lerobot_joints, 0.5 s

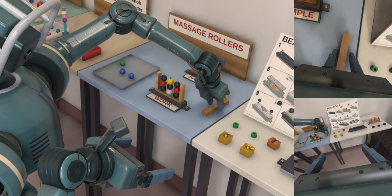R joints 50 58 -6 141 -91 76 23, 374 -157 274, 62 66 -42, 73 -68 0, 110. L joints -64 136 41 76 -89 59 74, 595 431 23, 28 30 -91, 71 -71 -2, 38. Torso joints 277. Base. Camera 385 -776 820, -2 84 -55, 100 5 4
{"right_j1.pos": 49.9, "right_j2.pos": 58.4, "right_j3.pos": -5.6, "right_j4.pos": 140.7, "right_j5.pos": -91.3, "right_j6.pos": 75.9, "right_j7.pos": 22.6, "right_grip.pos": 100, "left_j1.pos": -64.0, "left_j2.pos": 135.6, "left_j3.pos": 41.0, "left_j4.pos": 75.7, "left_j5.pos": -88.7, "left_j6.pos": 59.1, "left_j7.pos": 74.4, "left_grip.pos": 34, "t1.pos": 277.1, "forward.pos": 0.0, "left.pos": 0.0, "turn_left.pos": 0.0}

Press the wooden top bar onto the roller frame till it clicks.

{"right_j1.pos": 49.9, "right_j2.pos": 58.4, "right_j3.pos": -5.6, "right_j4.pos": 140.7, "right_j5.pos": -91.3, "right_j6.pos": 75.9, "right_j7.pos": 22.6, "right_grip.pos": 100, "left_j1.pos": -64.4, "left_j2.pos": 135.6, "left_j3.pos": 40.8, "left_j4.pos": 75.7, "left_j5.pos": -88.9, "left_j6.pos": 58.6, "left_j7.pos": 74.7, "left_grip.pos": 0, "t1.pos": 277.2, "forward.pos": 0.0, "left.pos": 0.0, "turn_left.pos": 0.0}
